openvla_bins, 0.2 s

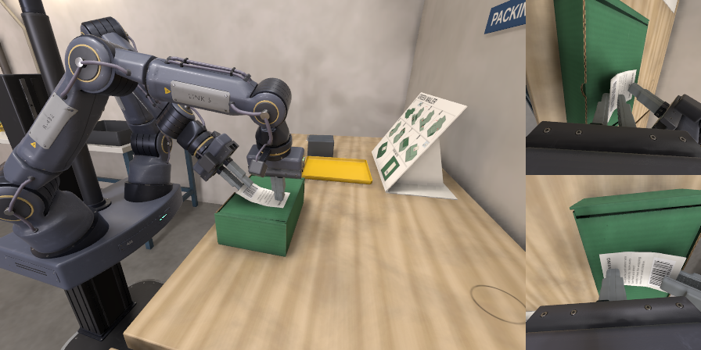R 38 44 579, 11 76 64, -95 -9 28, 0. L -43 24 602, 72 69 4, 62 -62 -48, 13. Base. Camera 359, -2 -92 -38

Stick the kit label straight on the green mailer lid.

128 128 128 128 128 128 1 116 114 129 128 128 128 30 128 128 128
